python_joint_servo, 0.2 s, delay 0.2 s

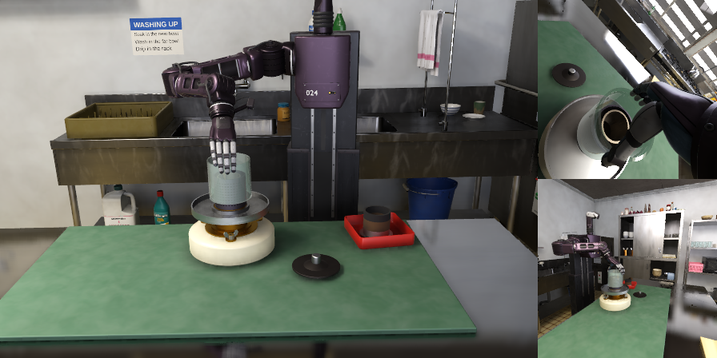R joints 71 62 -73 111 61 -63 38, 519 -210 244, -2 1 -100, 97 25 -2, 81, tips 14 -19 99, 18 96 99, 3 97 101, -11 93 100, -24 90 84. Torso joints 751. Base. Camera 1669 64 601, -94 -14 -32, -14 99 -2
arm.servo_j([1.234, 1.074, -1.269, 1.940, 1.061, -1.107, 0.668])
arm.gripper.move(0.081)
arm.move_thumb(0.014, -0.019, 0.099)
arm.move_index(0.018, 0.096, 0.099)
arm.move_middle(0.003, 0.097, 0.101)
arm.move_ring(-0.011, 0.093, 0.100)
arm.move_little(-0.024, 0.090, 0.084)
torso.move(0.751)
base.move(0.000, 0.000, 0.000)

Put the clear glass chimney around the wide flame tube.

arm.servo_j([1.197, 1.055, -1.284, 1.905, 1.039, -1.081, 0.662])
arm.move_thumb(0.010, -0.007, 0.102)
arm.move_index(0.017, 0.086, 0.103)
arm.move_middle(0.004, 0.087, 0.103)
arm.move_ring(-0.010, 0.083, 0.103)
